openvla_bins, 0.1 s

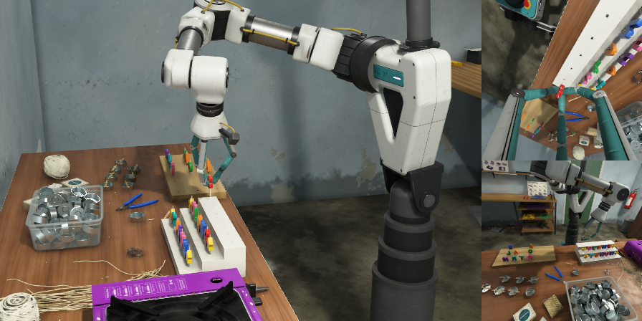R -79 47 1509, -5 78 62, -97 10 -21, 5, tips 0 -13 199, 6 3 198, -6 4 199. Base. Camera 647, 0 -95 -31

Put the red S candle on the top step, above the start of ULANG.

129 128 128 128 128 128 0 128 128 128 128 128 128 128 128 128 128 128 128
